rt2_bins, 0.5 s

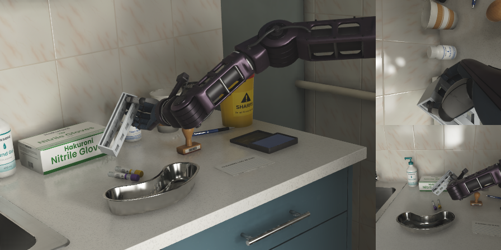R 737 -251 151, 93 -27 26, -4 -76 -65, 17, tips 13 25 102, 17 57 104, 3 51 103, -11 54 101, -24 64 92. Camera 438 1206 534, 11 -95 -29, -99 -9 -6

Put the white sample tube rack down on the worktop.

0 121 132 138 106 190 148 251 128 128 128 128 128 128 128 128 128 128 128 128 128 128 128
